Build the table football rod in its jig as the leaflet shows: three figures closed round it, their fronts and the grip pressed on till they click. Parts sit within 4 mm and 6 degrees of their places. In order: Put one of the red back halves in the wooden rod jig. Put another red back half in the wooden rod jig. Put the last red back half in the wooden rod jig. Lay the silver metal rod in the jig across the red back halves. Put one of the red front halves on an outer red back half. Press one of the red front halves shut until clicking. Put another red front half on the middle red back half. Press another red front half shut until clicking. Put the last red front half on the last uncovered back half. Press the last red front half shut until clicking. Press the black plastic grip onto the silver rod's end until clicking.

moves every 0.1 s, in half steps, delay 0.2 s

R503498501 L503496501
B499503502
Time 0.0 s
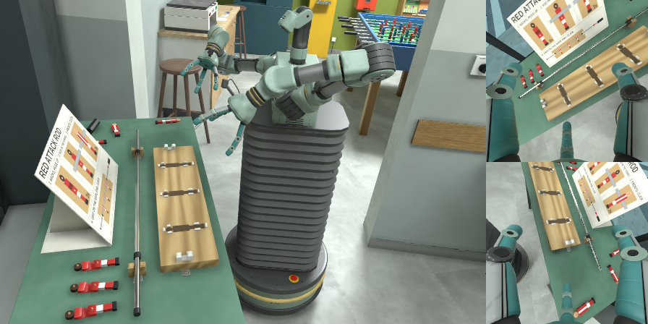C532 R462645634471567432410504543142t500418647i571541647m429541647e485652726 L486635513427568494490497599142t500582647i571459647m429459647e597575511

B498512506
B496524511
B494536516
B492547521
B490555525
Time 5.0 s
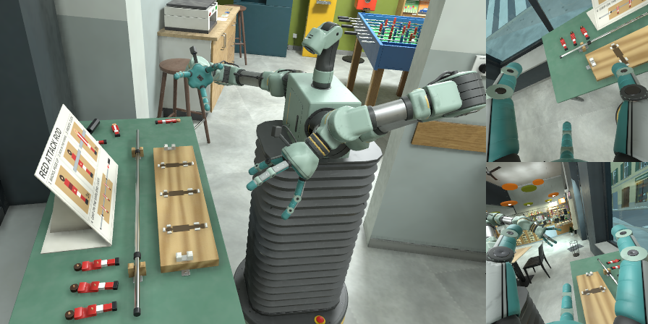C532 R471611548512485402431570481142t500418647i571541647m429541647e488644667 L522635438429568480470497595142t500582647i571459647m429459647e631575458

R337518572483562444500e525492531
R337538584488564445500
R344560597494566445500
R354578606499566445500e526494529
R368594616502564444500e525492527
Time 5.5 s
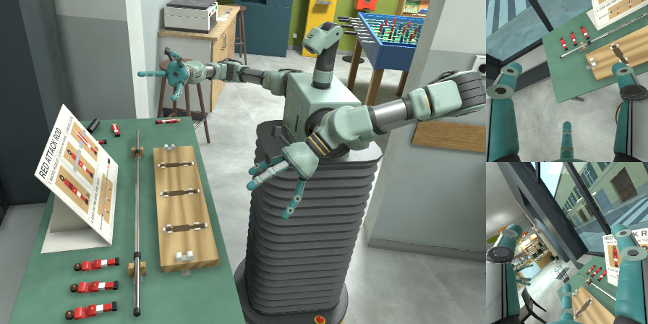C532 R437613562464477410457590494142t500418647i571541647m429541647e493642673 L522635438429568480470497595142t500582647i571459647m429459647e631575458

R385610622509562443500e524496525
R404622626513558444500e524492525
R424626627515554443500e520492520
R444628625516550445500e520494518
R465626622518546446500e520492518
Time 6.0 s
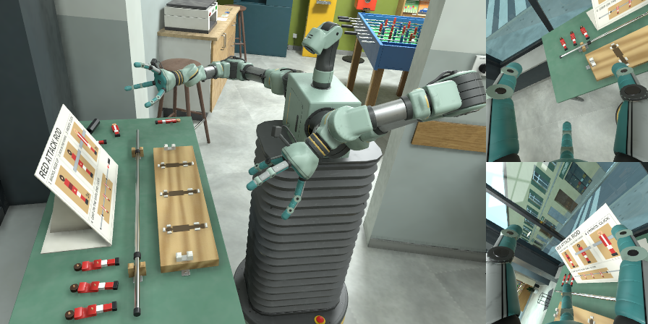C532 R411634586425502434495600508142t500418647i571541647m429541647e498641679 L522635438429568480470497595142t500582647i571459647m429459647e631575458

R482622618519542448500e520490518
R496614610518536451500e519494516
R509606603517532453500
R518596594515528456500
R525586583514524458500
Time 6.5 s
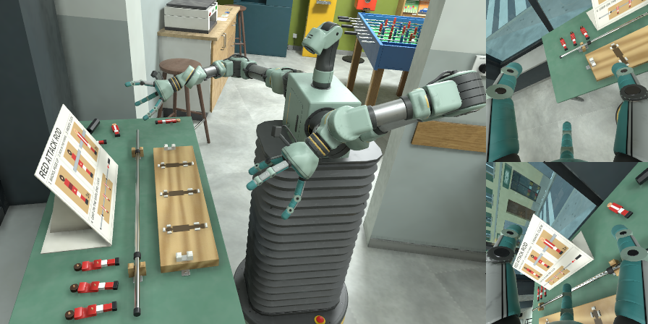C532 R404660611416538461534593515142t500418647i571541647m429541647e503639683 L522635439429568480470497595142t500582647i571459647m429459647e631575458

R528574570514520463500
R529564562511516468500
R529552553511512472500
R525542544509510478500
R523530532506508481500
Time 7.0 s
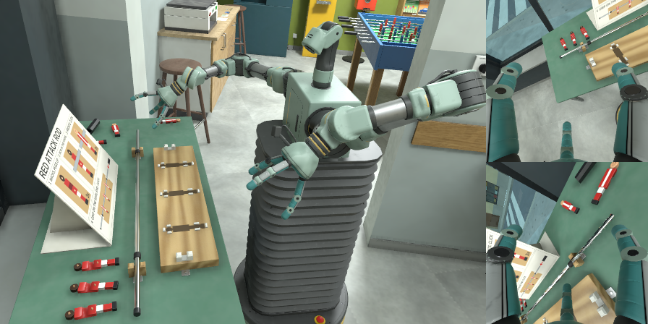C532 R409678627425562478560579516142t500418647i571541647m429541647e506638686 L522635439429568480470497595142t500582647i571459647m429459647e631574458

R517522522503506486500
R511510513
R507504506
hold
hold
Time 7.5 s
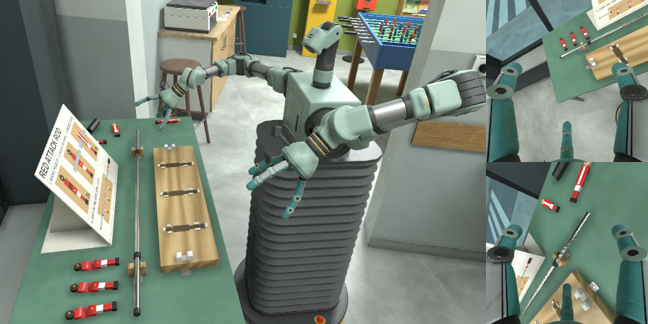C532 R412684633431570483569571516142t500418647i571541647m429541647e508638687 L522635439429568480470497595142t500582647i571459647m429459647e631574458

hold
hold
hold
R504494499
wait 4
R502498499t500507500i494497500m506497500 L498498494506500498500t500493500i494503500m506503500e497516482
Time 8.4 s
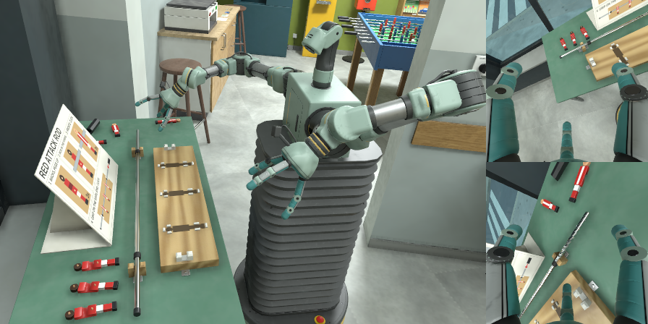C532 R413684633431571484569571516142t500418647i571541647m429541647e508637687 L522635439429568480470497595142t500582647i571459647m429459647e631574458

R500500500t500512500i490494500m510494500 L492496490513502495500t500488500i489506500m511506500e494530462
R499502498t500511500i490494500m510494500 L483494483525506493500t500488500i490506500m510506500e488552434
R499502498t500509499i491495499m509495499 L476494477534508489500t500491500i491506500m509506500e474558420
R499504496t500506500i491495500m509495500 L469494473541510489500t500494500i491506500m509506500
R499504498t500505500i490494500m510494500 L462498474545510490500t500495500i490506500m510506500
R497504499t500505500i490494500m510494500 L453506473547510493500t500495500i490505500m510505500
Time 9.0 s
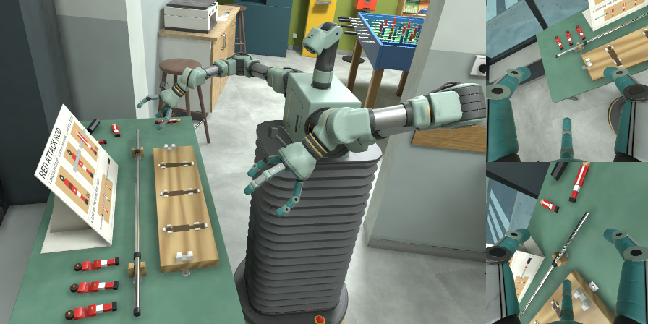C532 R412684633431571483569571516122t500431647i560534647m440534647e508638687 L520635436432572489472488595122t500569647i560466647m440466647e629581450

R498506501t500507500i490494500m510494500 L446518469548510497500t500494500i490505500m510505500
R497508499t500508500i490494500m510494500 L436530466548508503500t500493500i490505500m510505500
R497508499t500508500i490494500m510494500 L429542465550506507500t500492500i490506500m510506500
R497508497t500508500i490494500m510494500 L423550465547504512500t500491500i490506500m510506500
R496510500t500508500i490494500m510494500 L421558466546500515500t500491500i490506500m510506500
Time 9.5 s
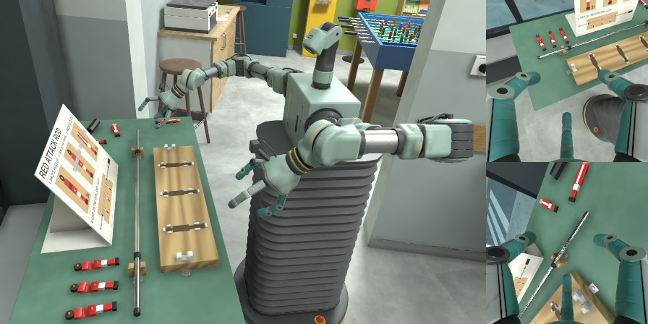C532 R412686632431571484569571516094t500440647i545526647m455526647e507639686 L510637431435574518477459588094t500560647i545474647m455474647e618594433

R496512500t500509500i489494500m511494500 L422562467545496517500t500491500i489506500m511506500
R496512500502500499500t500510500i489494500m511494500 L423564471544492520500t500491500i494503500m506503500
R494514500t500512500i495497500m505497500 L424564475542488521500t500488500i495503500m505503500
R494514500t500512500i495497500m505497500 L428566478539482524500t500488500i497502500m503502500
R494516500t500512500 L430564484534476523500t500498499i498502499m502502499
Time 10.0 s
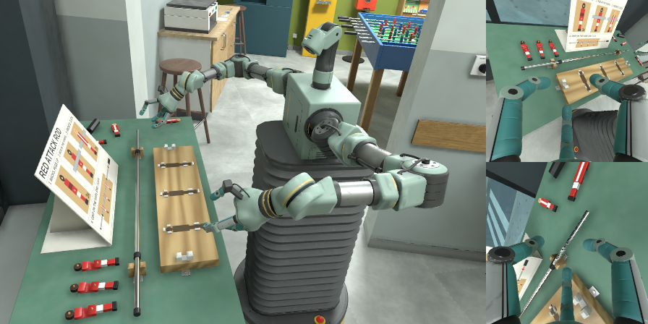C532 R410689632431571484569571516062t500453647i530518647m470518647e506640685 L494648425429557540483430570064t500547647i531482647m469482647e604614420

R493516498t500502500i495497499m505497499 L431562487530468523500t500493498i488507496m511507496
R493518498t500510497i484491494m516491494 L436558494524462519500t500496500i499501500m501501500
R491518499t500503500i498499500m502499500 L438556500518456515500t500492499i492504498m508504498
R492520501t500511497i490494496m510494496 L441552503512454508500t500484495i485509493m516509493
R492518501t500500502i508504503m492504503 L440548505508452504500t500499500i504498501m497498501
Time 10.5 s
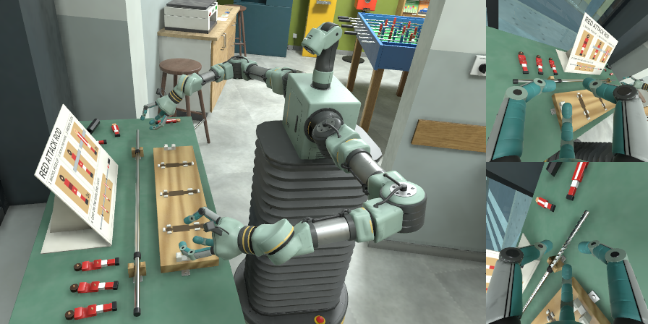C532 R409692631431571484569570517041t500466646i522513646m478513646e504641684 L478661421415535539486413548043t500535646i523487645m476487645e596625416

R494518500t500500501 L440544505504450500500
R493516498 L438542506501448497500t500508503
R493516498t500499500 L437542504500448496500
R493516498m499501500 L437544502499448492500
R493516498 L434542501502450489500
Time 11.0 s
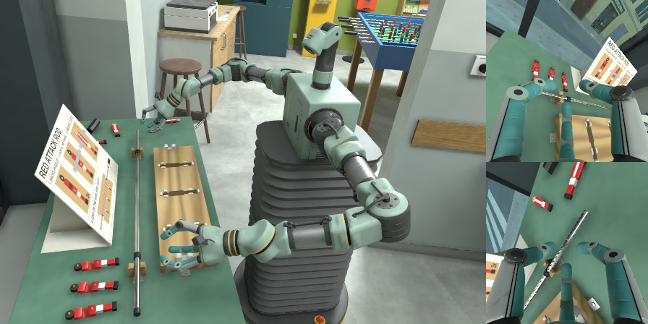C532 R407696631431571484569570516040t500472647i524513647m476513647e503643682 L465670421405530511476410536045t500531646i526485646m474485646e588631414

R496514500 L431536498507454485500
R496512500 L430530494511458479500
R496510500 L428528491516460475500
R496508500 L427526489521466471500
R497508499 L426526485525470469500
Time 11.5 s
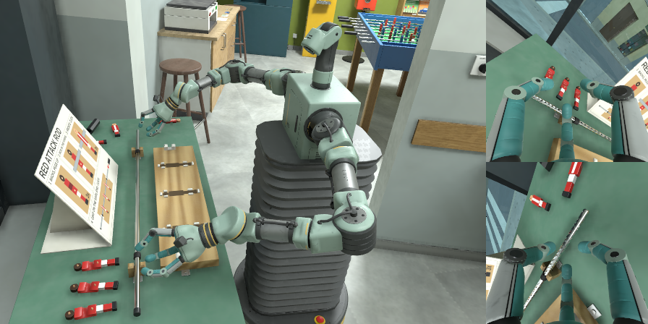C532 R405700631432571484569570517042t500471646i525514647m475514647e502645681 L451679420410538481458412521048t500532646i528484647m473484647e571642414

R497508499 L427526481529476468500
R497508499 L425530477533478468500
L423540471536482471500
R500504500 L422554469536486476500
R500502500 L428574473528490483500
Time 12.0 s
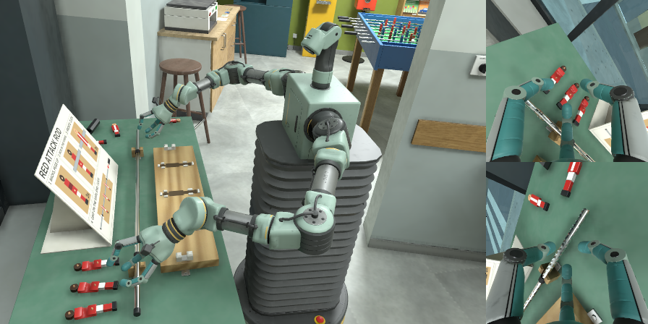C532 R404702630432571484569570516042t500471646i525514647m475514647e501646680 L436686416425560472438421496048t500532646i528484647m473484647e550646419

R500502500 L437586479518494491500
R500502500 L452582486
L467564491
L483538496
hold
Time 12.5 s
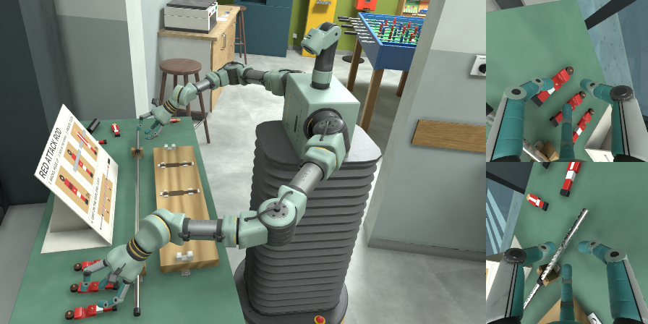C532 R403704630432571484569570516042t500471646i525514647m475514647e500647680 L421701411435573480430432478048t500532646i528484647m473484647e530651428

hold
hold
hold
R500498500
hold
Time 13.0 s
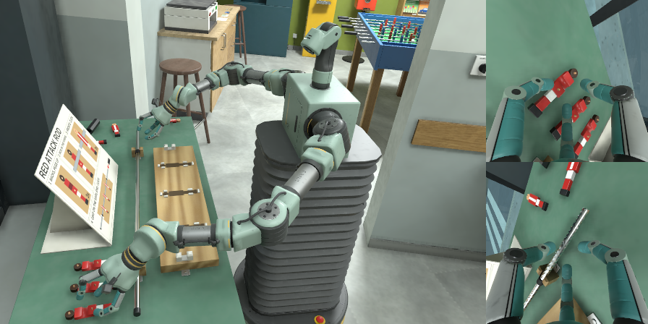C532 R403704630431571484569570516042t500471646i525514647m475514647e500647680 L419706410435573479430432478048t500532646i528484647m473484647e527653431

L503494501
hold
hold
hold
hold
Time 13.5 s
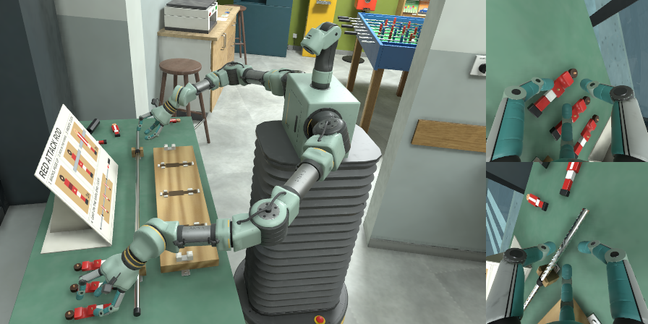C532 R403704630431571484569570516042t500471646i525514647m475514647e500647679 L419706410435573479430432478048t500532646i528484647m473484647e527653431

L493506498
L483518496
L481530494
R503498501 L488534496
L496524500500500500500
hold
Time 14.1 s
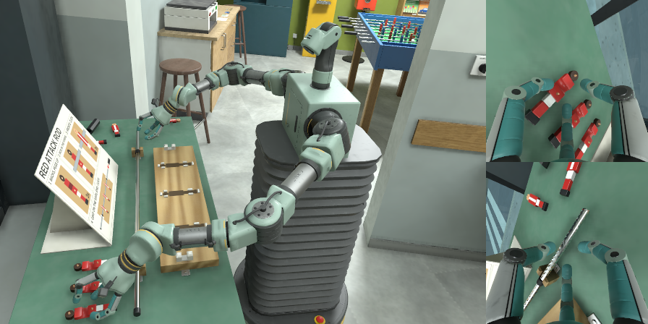C532 R403704630431571484569570516042t500471646i525514647m475514647e500647679 L416709409435573480430432478048t500532646i528484647m473484647e524655433

hold
hold
hold
L503500501t500496500i496502500m503502500
L503502501t500489500i490505500m509505500
L503504501t500497500i495502499m504502499
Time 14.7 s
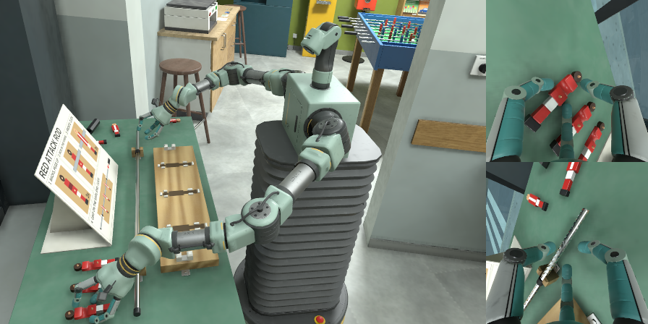C532 R403704630431571484569570516042t500471646i525514647m475514647e500647680 L416712409435573480430432478048t500532646i528484647m473484647e523656435

Lt500494498i491505497m509505497
Lt500492497i489506495m512507495
Li489506496
hold
Lm510502497
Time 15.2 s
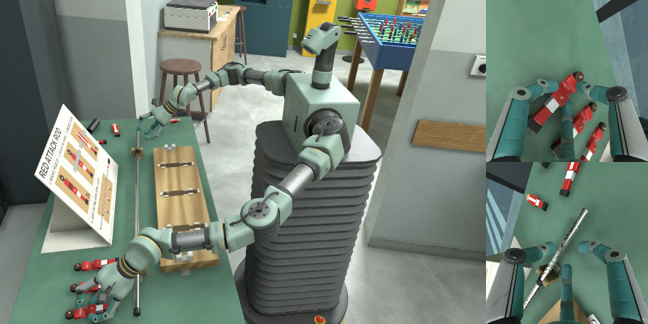C532 R403704630431571484569570516042t500471646i525514647m475514647e500647679 L416713409435573480430432478031t500523645i521489645m479489645e523657436

hold
hold
hold
hold
L504496500
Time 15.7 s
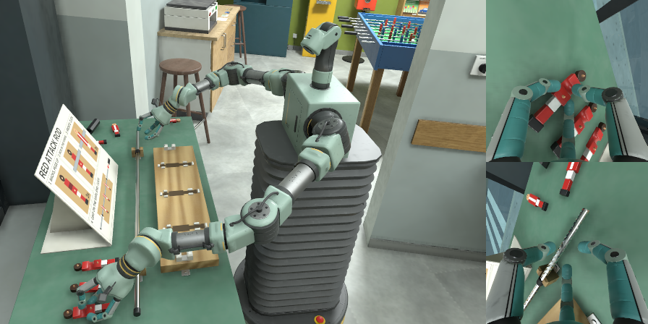C532 R403704630431571484569570516042t500471646i525514647m475514647e500647679 L416713409435573480430432478025t500517643i521492645m479492645e523657436

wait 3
L503492503
L503484503
L505468502
L507454502
L514438503
L521428505
